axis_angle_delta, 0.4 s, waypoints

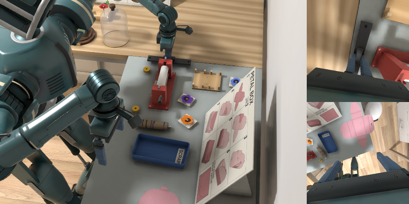R 407 -273 367, 0 0 -100, 0 -100 0, 110. L 341 454 39, 1 0 -100, 13 -99 0, 15. Base. Camera 765 -936 1305, -23 65 -73, 95 31 -3

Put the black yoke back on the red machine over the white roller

right position: 0.0 0.0 0.0
left position: 0.4 -2.0 7.6; rotation: 0.03 0.02 -1.00 11.6; gripper: 0.7
base: 0.0 0.0 0.0
